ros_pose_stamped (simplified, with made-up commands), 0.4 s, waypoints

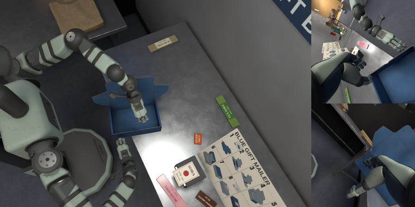R 337 -204 835, 3 33 -94, 11 94 33, 81, tips 12 -11 103, 18 89 104, 3 90 105, -11 90 102. L 474 -133 1034, 13 12 -98, 2 99 13, 35, tips 13 -16 104, 18 -63 105, 3 -63 105, -10 -63 102. Base. Camera 338 -501 2097, 20 33 -92, 90 -43 4
right_pose: {position: {x: 0.3369, y: -0.2037, z: 0.8348}, orientation: {x: 0.059, y: 0.984, z: 0.169, w: 0.003}}
right_gripper: {position: 0.0806}
right_thumb: {thumb_x: 0.0125, thumb_y: -0.0106, thumb_z: 0.1032}
right_index: {index_x: 0.0180, index_y: 0.0890, index_z: 0.1041}
right_middle: {middle_x: 0.0033, middle_y: 0.0898, middle_z: 0.1052}
right_ring: {ring_x: -0.0108, ring_y: 0.0900, ring_z: 0.1024}
left_pose: {position: {x: 0.4735, y: -0.1328, z: 1.0343}, orientation: {x: 0.016, y: 0.996, z: 0.063, w: 0.064}}
left_gripper: {position: 0.0347}
left_thumb: {thumb_x: 0.0131, thumb_y: -0.0158, thumb_z: 0.1043}
left_index: {index_x: 0.0175, index_y: -0.0631, index_z: 0.1054}
left_middle: {middle_x: 0.0032, middle_y: -0.0631, middle_z: 0.1055}
left_ring: {ring_x: -0.0102, ring_y: -0.0635, ring_z: 0.1019}
base: {forward: 0.0000, left: 0.0000, turn_left: 0.000}

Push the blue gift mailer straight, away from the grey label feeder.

right_pose: {position: {x: 0.3398, y: -0.1906, z: 0.8350}, orientation: {x: 0.059, y: 0.984, z: 0.169, w: 0.003}}
right_thumb: {thumb_x: 0.0131, thumb_y: -0.0107, thumb_z: 0.1029}
right_index: {index_x: 0.0180, index_y: 0.0888, index_z: 0.1042}
right_middle: {middle_x: 0.0033, middle_y: 0.0906, middle_z: 0.1059}
right_ring: {ring_x: -0.0105, ring_y: 0.0896, ring_z: 0.1019}
left_pose: {position: {x: 0.4735, y: -0.1329, z: 1.0344}, orientation: {x: 0.016, y: 0.996, z: 0.063, w: 0.064}}
left_gripper: {position: 0.0343}
left_thumb: {thumb_x: 0.0130, thumb_y: -0.0157, thumb_z: 0.1043}
left_index: {index_x: 0.0175, index_y: -0.0624, index_z: 0.1054}
left_middle: {middle_x: 0.0033, middle_y: -0.0627, middle_z: 0.1047}
left_ring: {ring_x: -0.0102, ring_y: -0.0640, ring_z: 0.1023}
